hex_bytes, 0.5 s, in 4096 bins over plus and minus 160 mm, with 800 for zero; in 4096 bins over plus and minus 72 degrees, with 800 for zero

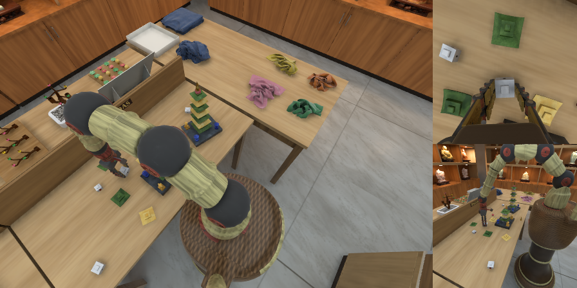R -508 1023 417, 1 100 0, 26 0 97, 45. Base. Camera 1832, 0 87 50, 100 -1 0

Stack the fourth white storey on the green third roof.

7E980371B800800800BB5800800800
